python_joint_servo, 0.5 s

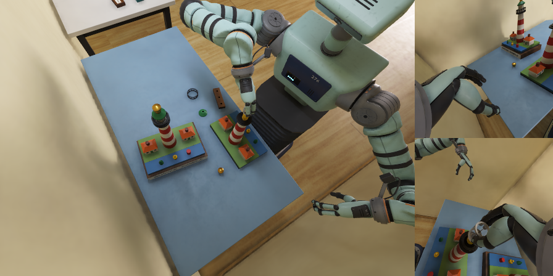R joints 98 65 -50 124 123 -79 62, 405 -35 297, -20 16 -97, 63 78 0, 27, tips 14 19 104, 18 58 105, 3 59 105. L joints 17 63 32 122 131 -110 59, 412 334 220, -13 -41 -90, -96 30 0, 59, tips 12 -4 104, 18 -76 105, 4 -75 105. Torso joints 164. Base. Camera 749 113 819, -29 -27 -92, -76 65 5
right.servo_j([1.711, 1.130, -0.875, 2.159, 2.149, -1.376, 1.083])
right.gripper.move(0.027)
right.move_thumb(0.014, 0.019, 0.104)
right.move_index(0.018, 0.058, 0.105)
right.move_middle(0.003, 0.059, 0.105)
left.servo_j([0.291, 1.100, 0.563, 2.125, 2.287, -1.929, 1.022])
left.gripper.move(0.059)
left.move_thumb(0.012, -0.004, 0.104)
left.move_index(0.018, -0.076, 0.105)
left.move_middle(0.004, -0.075, 0.105)
torso.move(0.164)
base.move(0.000, 0.000, 0.000)

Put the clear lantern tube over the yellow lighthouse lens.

right.servo_j([1.731, 1.123, -0.892, 2.183, 2.095, -1.391, 1.108])
right.gripper.move(0.012)
right.move_thumb(0.015, 0.031, 0.102)
right.move_index(0.017, 0.050, 0.103)
right.move_middle(0.003, 0.055, 0.104)
left.gripper.move(0.060)
left.move_thumb(0.012, -0.003, 0.104)
left.move_index(0.018, -0.075, 0.105)
